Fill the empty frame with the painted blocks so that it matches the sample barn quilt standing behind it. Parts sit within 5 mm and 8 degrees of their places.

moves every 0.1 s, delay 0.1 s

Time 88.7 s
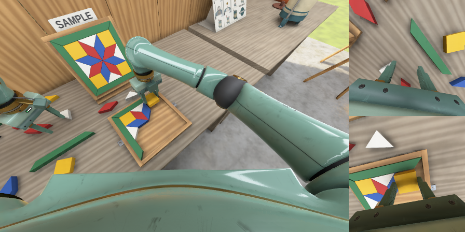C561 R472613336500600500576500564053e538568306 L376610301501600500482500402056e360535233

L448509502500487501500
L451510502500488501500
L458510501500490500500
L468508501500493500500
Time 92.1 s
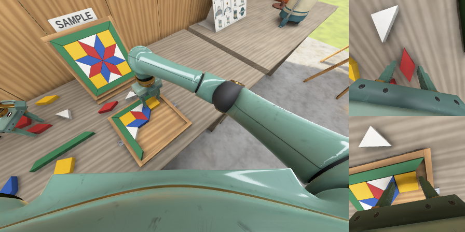C561 R472619335500600500577500564062e538571305 L349621302500600500504500400056e360538236

hold
R501500499 L501499499500500500460
L501499500500500500490
L500499500500500500490
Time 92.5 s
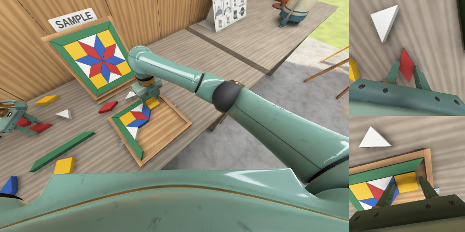C561 R472619335500600500577500564062e538571305 L349621302500600500504500400037e360538236

R500498500 L500497500500500500490
R500489500 L500488499
R502479500500499500490 L502478499
R513479502501498500500 L513476499500498500500
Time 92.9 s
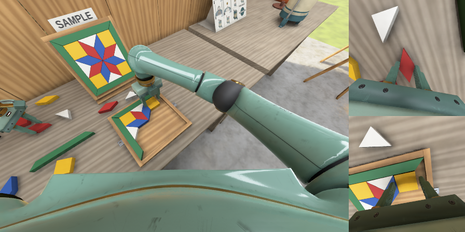C561 R472616335500600500577500564061e538568306 L349618302500600500504500400037e360537235

R526483503500496500500 L526480499500496500500
R540485506500493500500e537499508 L541486499500493500500
R549484507500491500500e544499507 L552490499499491500500
R554485507500490500500e548498504 L558493499499490499500
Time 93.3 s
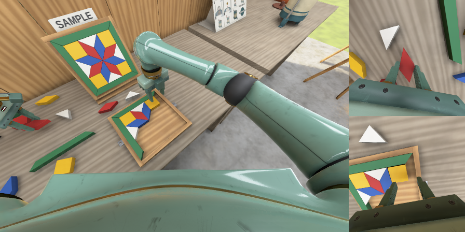C561 R484608337499600501572500570052e553567309 L362611302499600501512501401037e360534233

R555487508500490499500e548496501 L559494498500490499500
R556490508500490499500e546497498 L559496498500490499500
R556493508500489499500e546500494 L559497498500490499500
R556497508499489500500e543502491 L559498499499490499500
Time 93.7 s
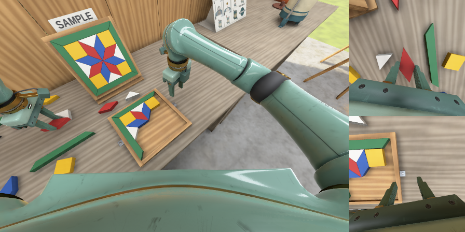C561 R506604341499600501561500579052e573567309 L386609302500600501526501403037e360538237

R556500508499490500500e541504488 L559498499499490500500
R556503508500490499500e538506485 L558499499500490500500
R555506508500490499500e534507483 L558499499500490500500e510527538
R548507507500491499500e528508483 L558501498500490500500
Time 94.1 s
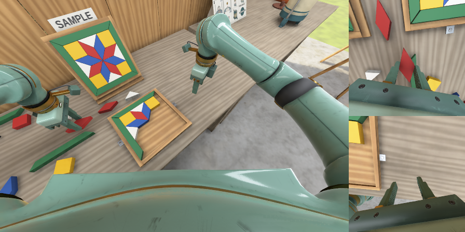C561 R530604344499600500548500588052e589569302 L411608301500600501540501408037e362550250

R540508506500493499500 L558501499500490500500
R529507504500495499500 L558503498500490499500
R518504503500497500500 L558503498500490499500
R508501501 L558504498500490500500
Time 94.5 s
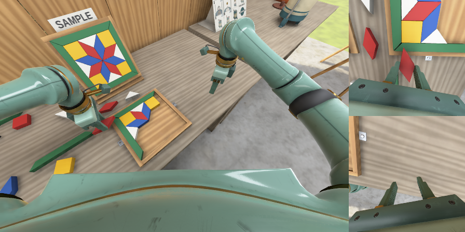C561 R545607346499600500540500592052e596572297 L435609301500600500552501415037e373560271

R503501500 L557504499500490500500
L551505499500491499500
L542504498500492499500
L530503498500494499500e525508519
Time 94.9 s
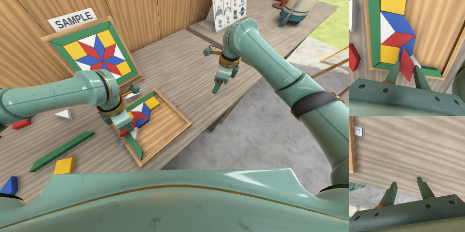C561 R546607346499600500539500592052e596572297 L457611300499600500563501423037e389565289

R500499499 L519502499500496499500
L509501499
hold
hold
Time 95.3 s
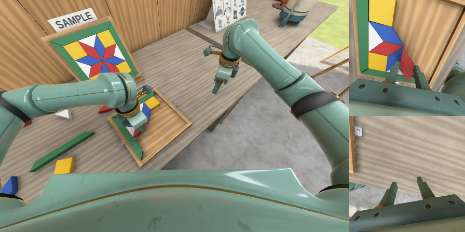C561 R546607346499600500539500592052e596572297 L465612300500600500567500426037e393566292

hold
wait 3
L499500499
hold
hold
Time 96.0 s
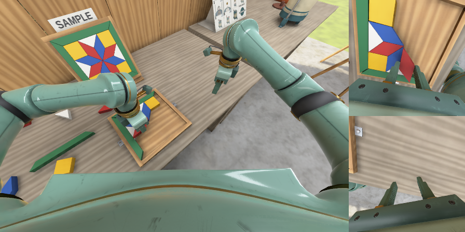C561 R546607346499600500539500592052e596572297 L464612300500600500567500426037e393566292

hold
L502502499
L503504499
L502507499
L500509499
